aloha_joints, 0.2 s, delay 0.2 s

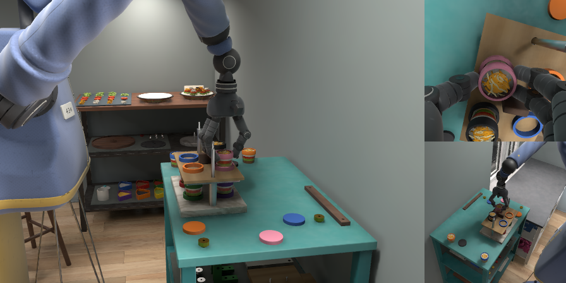R joints 135 26 -127 125 -57 25 -13, 603 -96 156, -1 -1 -100, -96 -29 1, 44, tips 0 -33 177, 15 34 178, -15 34 178. Torso joints 615. Base. Camera 454 -1282 530, 9 96 -27, 100 -9 0
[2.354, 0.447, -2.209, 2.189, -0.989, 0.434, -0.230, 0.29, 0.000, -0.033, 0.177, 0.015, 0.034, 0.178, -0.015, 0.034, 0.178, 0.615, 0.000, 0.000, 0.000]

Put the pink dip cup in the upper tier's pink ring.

[2.354, 0.447, -2.208, 2.188, -0.990, 0.435, -0.230, 0.36, 0.000, -0.039, 0.177, 0.015, 0.039, 0.178, -0.015, 0.040, 0.178, 0.615, 0.000, 0.000, 0.000]
